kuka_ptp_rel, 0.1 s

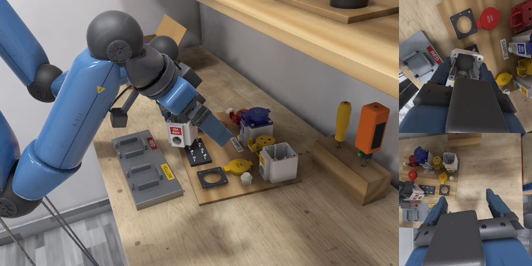R joints 18 2 142 16 -110 -16, 461 -279 287, 58 8 -81, 14 -99 0, 94. L joints -29 16 94 -17 -106 74, 514 48 115, 18 21 -96, 77 -64 1, 68. Torso joints 830. Base. Camera 264 -786 614, 28 79 -54, 92 -38 -7

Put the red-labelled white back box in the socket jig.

L: PTP_REL {A1 0.02, A2 -3.63, A3 4.78, A4 0.57, A5 0.38, A6 -5.82}
L: GRIP(64.0)
